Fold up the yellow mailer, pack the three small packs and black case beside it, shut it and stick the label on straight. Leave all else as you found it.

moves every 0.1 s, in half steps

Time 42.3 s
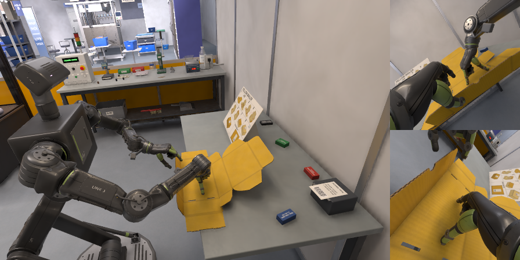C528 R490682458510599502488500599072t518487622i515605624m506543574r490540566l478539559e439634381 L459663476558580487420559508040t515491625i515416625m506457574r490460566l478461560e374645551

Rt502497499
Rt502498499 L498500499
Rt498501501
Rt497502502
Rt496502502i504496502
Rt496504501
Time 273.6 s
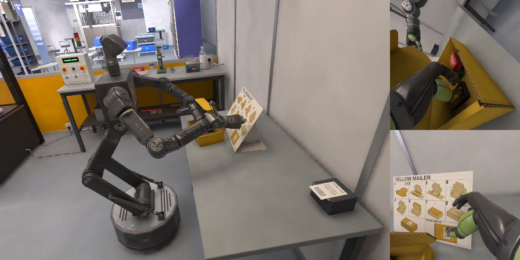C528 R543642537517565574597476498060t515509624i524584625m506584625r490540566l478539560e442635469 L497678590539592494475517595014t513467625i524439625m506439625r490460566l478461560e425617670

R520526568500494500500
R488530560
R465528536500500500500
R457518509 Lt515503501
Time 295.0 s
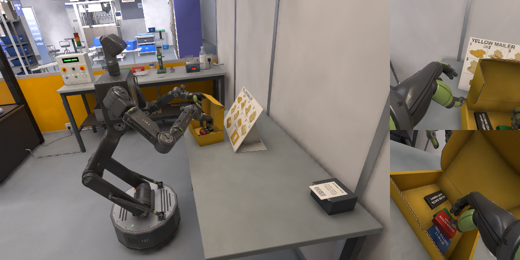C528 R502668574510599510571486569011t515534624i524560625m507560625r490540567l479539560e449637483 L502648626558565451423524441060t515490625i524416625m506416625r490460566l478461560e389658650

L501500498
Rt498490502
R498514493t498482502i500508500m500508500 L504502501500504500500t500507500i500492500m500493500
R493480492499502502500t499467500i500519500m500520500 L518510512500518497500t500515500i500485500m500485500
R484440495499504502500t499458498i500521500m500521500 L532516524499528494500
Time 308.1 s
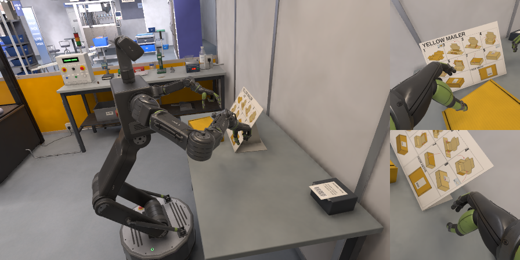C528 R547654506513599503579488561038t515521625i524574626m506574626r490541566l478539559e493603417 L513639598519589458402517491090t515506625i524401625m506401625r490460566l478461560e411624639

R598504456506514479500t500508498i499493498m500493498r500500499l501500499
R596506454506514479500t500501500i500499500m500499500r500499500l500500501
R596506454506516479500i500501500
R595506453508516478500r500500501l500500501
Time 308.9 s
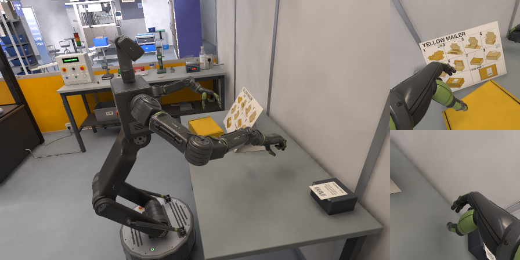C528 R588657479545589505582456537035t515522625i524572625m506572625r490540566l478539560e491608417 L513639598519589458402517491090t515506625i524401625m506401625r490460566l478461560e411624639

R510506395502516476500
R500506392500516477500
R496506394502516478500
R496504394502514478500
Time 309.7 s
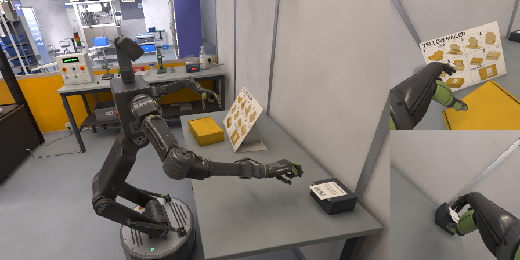C528 R589660431571570493570431518035t515522625i524572625m506572625r490540566l478539560e474611404 L513639597519589458402517491090t515506625i524401625m506401625r490460566l478461560e411624639

R495504401501514480500
R496502438500510487500
hold
R497498500
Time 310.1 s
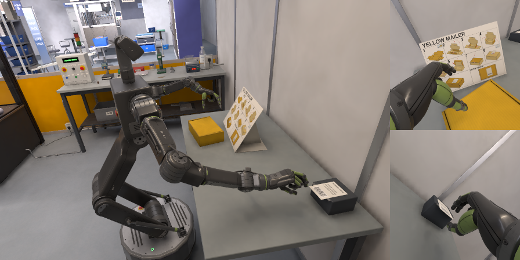C528 R589661420575565489566426514035t515522625i524572625m506572625r490540566l478539560e471614404 L513639597519589458402517491090t515506625i524401625m506401625r490460566l478461560e411624639

hold
R500498500
R520502491500504500500
R538508482500506500500
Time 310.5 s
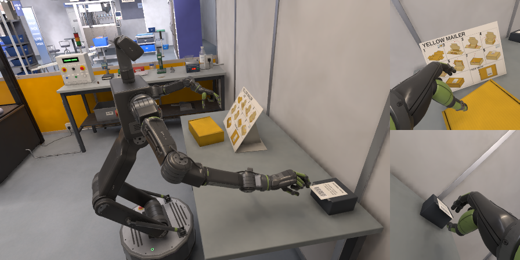C528 R590662419575565489566426513035t515522625i524572625m506572625r490540566l478539560e471616405 L513639597519589458402517491090t515506625i524401625m506401625r490460566l478461560e411624639

R541508487500506500500e528534533
R535506495
R530504501
R527504501
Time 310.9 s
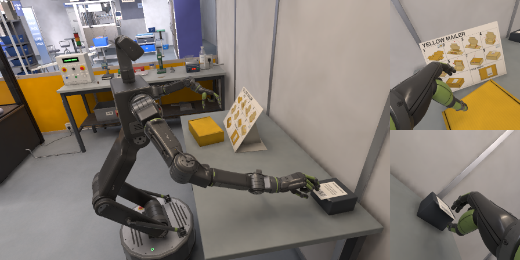C528 R600664417575565487566426511035t515522625i524572625m506572625r490540566l478539560e477622412 L513639597519589458402517491090t515506625i524401625m506401625r490460566l478461560e411624639

R526502503
R524502502
R514500501
R504498501
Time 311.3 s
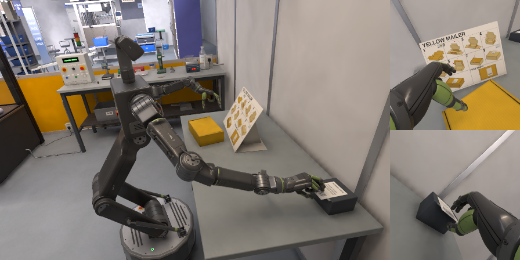C528 R604665418575565487566426511035t515522625i524572625m506572625r490540566l478539560e482625417 L513639597519589458402517491090t515506625i524401625m506401625r490460566l478461560e411624639

hold
hold
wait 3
R497494503
hold
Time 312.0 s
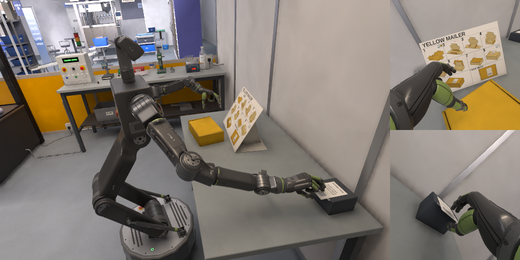C528 R605665418575565487566426511035t515522625i524572625m506572625r490540566l478539560e482625417 L513639597519589458402517491090t515506625i524401625m506401625r490460566l478461560e411624639

hold
hold
Rt500506500i500496500m500495500
hold
Rt500506500i500496500m500495500
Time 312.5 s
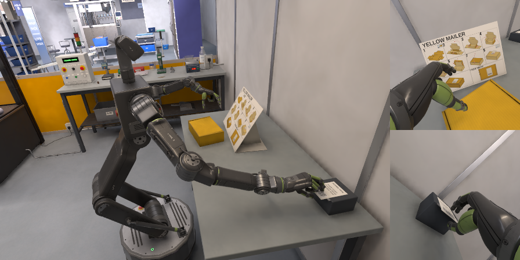C528 R605665418575565487566426511028t515526625i524569625m506568625r490540566l478539560e482625417 L513639597519589458402517491090t515506625i524401625m506401625r490460566l478461560e411624639

Rt500505500i500496500m500495500
Rt500505500i500496500m500495500
Rt500505500i500496500m500495500
Rt500505500i500496500m500495500
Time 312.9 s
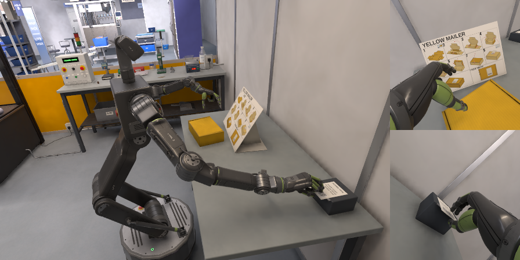C528 R605665418575565487566426511017t515532625i524564625m506563625r490540566l478539560e482625417 L513639597519589458402517491090t515506625i524401625m506401625r490460566l478461560e411624639

Rt500505500i500496500m500495500
Rt499505500i500496500m500495500
Rt499505500i500496500m500495500
Rt500505500i500496500m500495500
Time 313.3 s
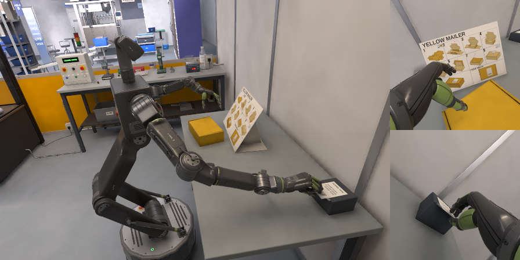C528 R605665418575565487566426511006t515537625i524559625m506557626r490540566l478539560e482625417 L513639597519589458402517491090t515506625i524401625m506401625r490460566l478461560e411624639

Rt500505500i500496500m500495500
Rt500505500i500495500m500495500
Rt500503499i500495500m500499499
Rt500505498i500499499m500497498
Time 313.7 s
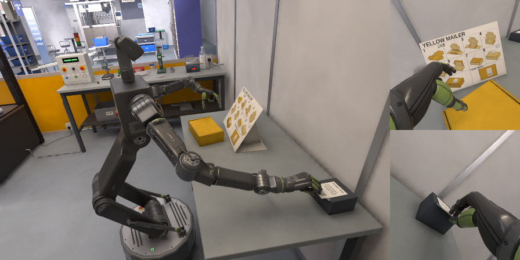C528 R604665418575565487566426511001t515538626i524556626m506554627r490540566l478539560e482625417 L513639597519589458402517491090t515506625i524401625m506401625r490460566l478461560e411624639

Rt501511496i499497498m500495497r500500498l500500499
Rt501512496m500495498r500500497l501500497
Rt501513496i499496499m499494498
Rt501514495i499496499m499493497r500500497
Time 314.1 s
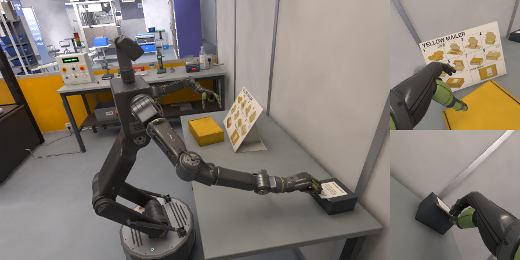C528 R605665418575565487566426511000t515540625i524555625m507554626r490540564l479539558e482625417 L513639597519589458402517491090t515506625i524401625m506401625r490460566l478461560e411624639

Rt501514495r500500497l500500498
R497500500t502515495i499495498m500492496l500500498
Rt502516494i499494498m499491496r500500497l501500498
Rl501501498
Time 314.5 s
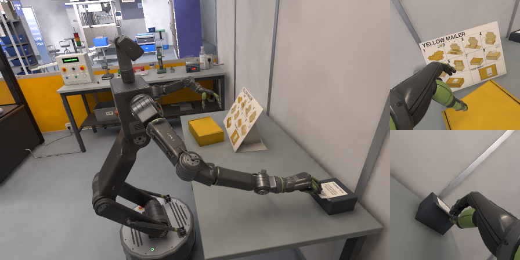C528 R605665418575564487566426511000t515541625i524555625m506554626r490540560l479539555e482625417 L513639597519589458402517491090t515506625i524401625m506401625r490460566l478461560e411624639

Rr500501497l501501498
R499490502
R499474502r500501498l500500498
R497458500
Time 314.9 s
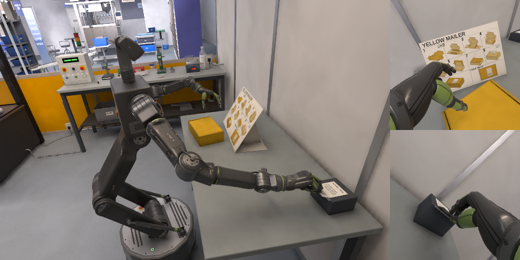C528 R605663418575565487566426511000t515542624i524555625m505553626r490541558l479540553e481624416 L513639597519589458402517491090t515506625i524401625m506401625r490460566l478461560e411624639

R496444499
R496430502t501513495i498494497r499501499l500501499
R497422503
R499418502
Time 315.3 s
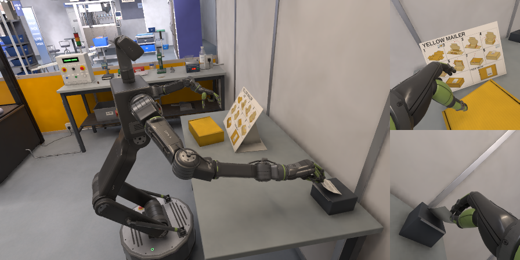C528 R604650418575565487566426512000t515543624i523555625m505552626r490542557l478541552e480617410 L513639597519589458402517491090t515506625i524401625m506401625r490460566l478461560e411624639

R499416502r500501499l500501499
R497434500t501508497i500495498m500494497
R497466500r500501499
hold
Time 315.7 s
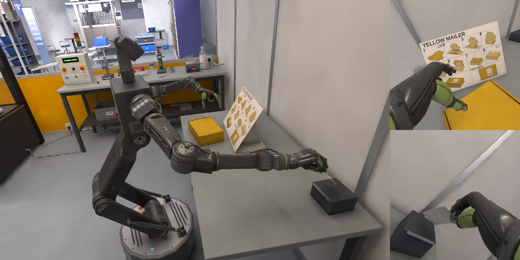C528 R605637418575565487566426512000t515542624i524555625m506552626r490543556l478542551e479607407 L513639597519589458402517491090t515506625i524401625m506401625r490460566l478461560e411624639

R497498500
hold
R482496519 L494500501503506503500t500489500i500512500m500512500
R454494553 L488504498511518509500
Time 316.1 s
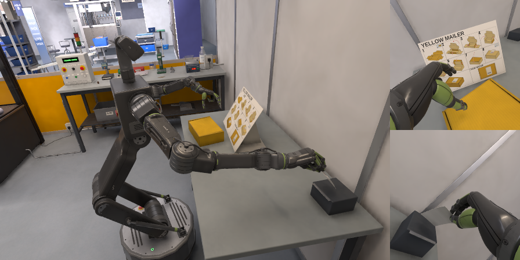C528 R602637421575565487566426512000t515542624i524554624m506552626r490543556l478542551e479606406 L513640597516590459401515494078t515500625i524407626m506407625r490460566l478461560e411624639

R433494577500498497500 L486506499518526512500t500490500i500511500m500512500
R423496585t500510497 L483508499520528514500t500491499i500510500m500511500
R426498584500498500500t501511496i498494498m500493496 L483510499520528514500t500491500i500505500m500505500
R429498584t501513496m500492496 L484510497520528514500t500497500i500505500m500505500
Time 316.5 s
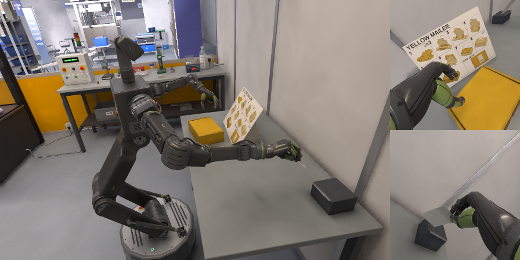C528 R587637438575564487566426512000t515542624i523555625m506552626r490543556l478542551e474598401 L509642597500596471402505517056t515489624i524418625m506418625r490460566l478461560e416620639

R429496584500498500500 L484508497520528511500t500496500i500503500m500502500
R426496584500496500500i499493497m500493496 L484510497520528511500
R426496584 L483510499521528509500t500487499i500506500m500506499r500500498l501500498
R426498584 L481510498521528509500t500497500i500502500m500502500r499500500l501500500
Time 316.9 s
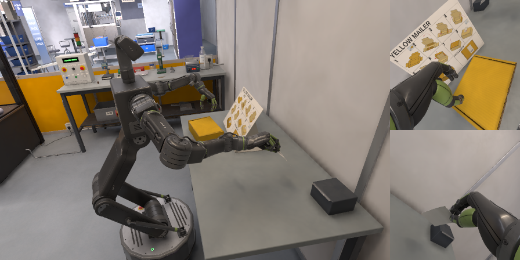C528 R572637456576565489566426514000t515543624i524554625m507553626r490543556l478542551e473597401 L505645597488598487407493537044t515482624i524423626m506422625r490460565l479461559e421617639

R426498584500498500500e511528512 L483508496522528508500t500501500i500499500m500499500r500500501
R428496583500496500500 L483510496523528506500m500497500r500500501l500500501
R429494584 L483510496523528506500
R428498586 L481510495523528506500
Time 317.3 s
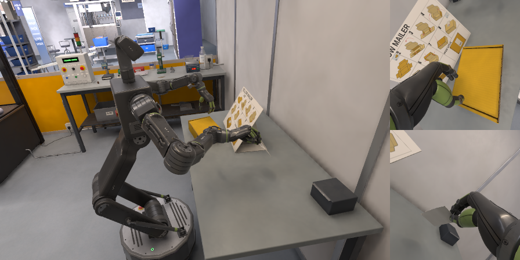C528 R556637474576565490565426515000t515543624i524554625m507553626r490543556l478542551e475605404 L502647597482598507418481553050t515486624i524421626m506420625r490460566l479461560e425615638

R426496584500498500500 L484508497517522504500
R428496583 L490502500509512502500
R429496584501498498500t500510496i498494498e520582555
R431498588500496500500t500512495i498493497
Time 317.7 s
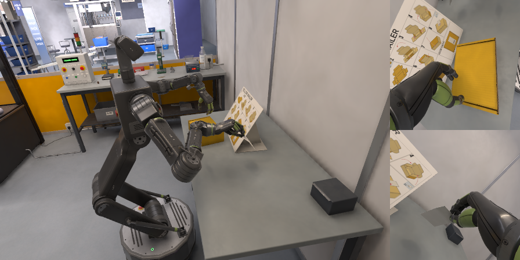C528 R541636492576564491565426516000t515543624i523555625m507553625r490543556l478542551e479623413 L500648597481597515422476558050t515486624i524421626m506420625r490460566l479461560e427614637

R435498589
R440498590500498500500t500510496i499494498m499494497
R444496594t500508497i499496498m499495497e515576608
R449498595500498500500e515562612
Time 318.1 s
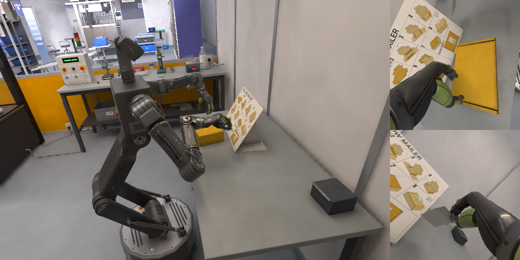C528 R529636512576565492565426517000t515542624i523554625m507552625r490543556l478542551e483641434 L500648597481597515422476558050t515486624i524421626m506420625r490460566l479461560e427614637

R451498599500496500500e497562618
R453498599e464570620
R452498597500496500500e450564619 L498498499
R452498597e442552615
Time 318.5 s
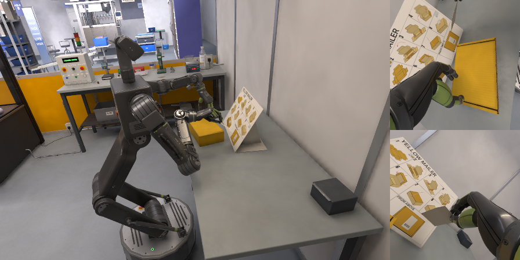C528 R520635531576565494565426518000t515542624i523555624m507553625r490543556l478542551e477655460 L500648597481597515422476558050t515486624i524421626m506420625r490460566l479461560e427614637

R452498597e453532609
R453496596501496498500e469512601
R453496596e477500595
R454498594502496501500t500510497i499494498m499493497e481492593
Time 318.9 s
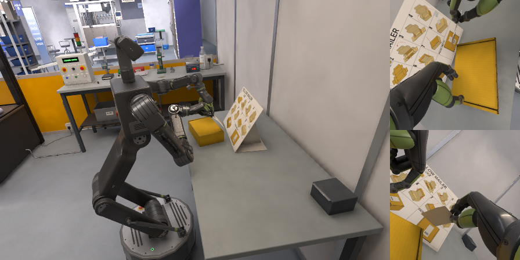C528 R509635555576564495564426520000t515542624i523555624m507553625r490543556l478542551e469659483 L500648598481597515422476558050t515486624i524421626m506420625r490460566l479461560e427614637

R453498596502496501500t501511496i499493498e501474591
R454498594t501512496e523458589
R463506581m499492496e529454575
R472526557502496501500e522464549
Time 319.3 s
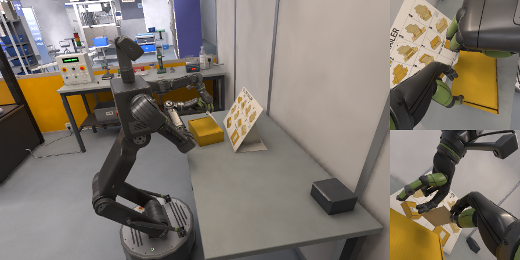C528 R501636573576564496564426520000t515542624i523554625m506552625r490543556l478542551e472651502 L500648598481597515422476558050t515486624i524421626m506420625r490460566l479461560e427614637

R482528532e515480523
R492514509e505490509
R498502499500500500500t500510496i499494498m500494497
Rt500508497i499495498m500495497
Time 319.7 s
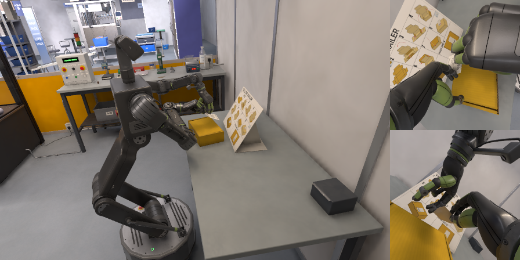C528 R499640577576564497563426521000t515542624i524554625m506552625r490543556l478542551e474648504 L500648597481597515422476558050t515486624i524421626m506420625r490460566l479461560e427614637

hold
hold
Ri499496498
R501500496
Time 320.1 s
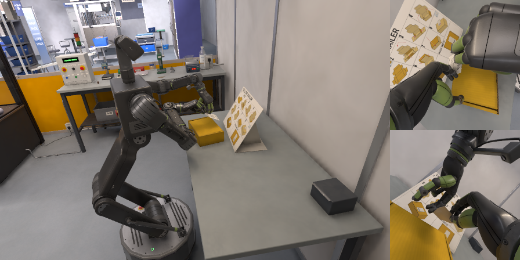C528 R499640578576564497563426521000t515542624i523554625m507552625r490543556l478542551e474649504 L500648598481597515422476558050t515486624i524421626m506420625r490460566l479461560e427614637

hold
hold
hold
R500490497
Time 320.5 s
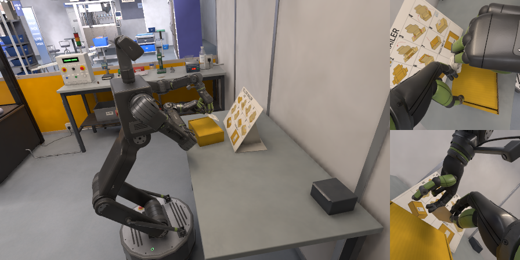C528 R499640577576565497564426521000t515542624i523554624m507552625r490543556l478542551e474649504 L500648598481597515422476558050t515486624i524421626m506420625r490460566l479461560e427614637

R500482497 L498498499
R500478497 L494498511
R497480497 L490498522
R497486497 L490498528
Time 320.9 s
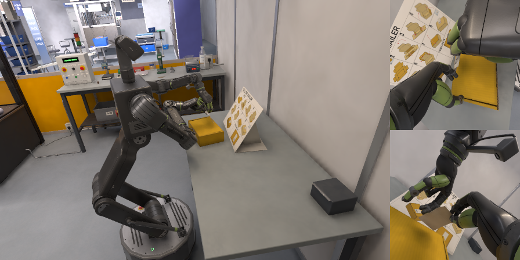C528 R499636577576565498564426521000t515542624i523554624m507552625r490543556l478542551e474648505 L499648601481597515422476558050t515486624i524421626m506420625r490460566l479461560e425614638

L491498526
L493498515
hold
R500498497
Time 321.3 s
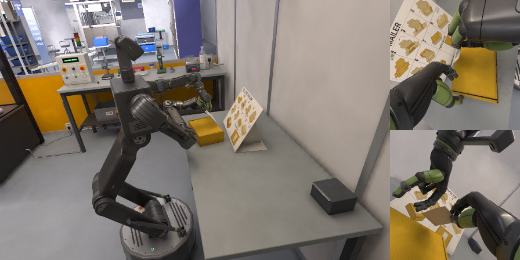C528 R499636577576565497564426521000t515542624i523554624m507552625r490543556l478542551e474648505 L498648604481597514422476558050t515486624i524421626m506420625r490460566l479461560e423614639

hold
hold
hold
R498504496497498500500
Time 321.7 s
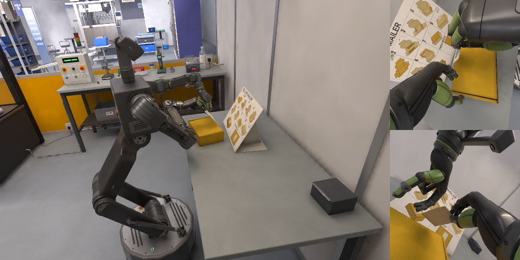C528 R499636577576565497563426521000t515542624i523554624m507552625r490543556l478542551e474648505 L498648604481597515422476558050t515486624i524421626m506420625r490460566l479461560e423614639

R495510493494496498500
R493512492493496497500
R496512492491496498500
R496512492493496499500
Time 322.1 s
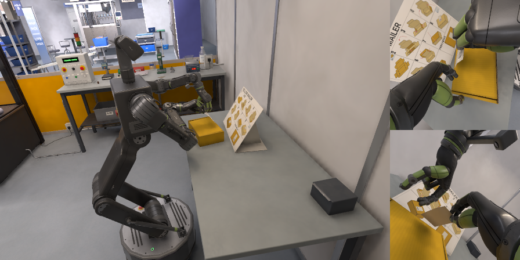C528 R498639576577563496562426527000t515542624i523554624m507552625r490543556l478542551e475648503 L498648604481597515422476558050t515486624i524421626m506420625r490460566l479461560e423614639

R495512493494496498500
R495510493493496497500
R495510493491498498500
R497506495
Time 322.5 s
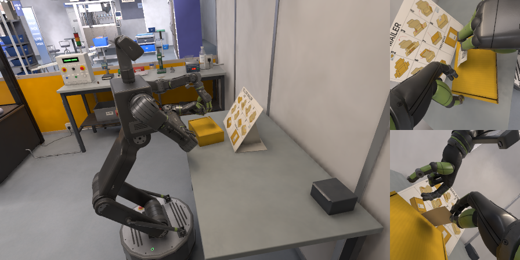C528 R497642575578562494560427533000t515542624i523554624m507552625r490543556l478542551e475649501 L498648604481597515422476558050t515486624i524421626m506420625r490460566l479461560e423614639

hold
hold
R500502497
R501508496
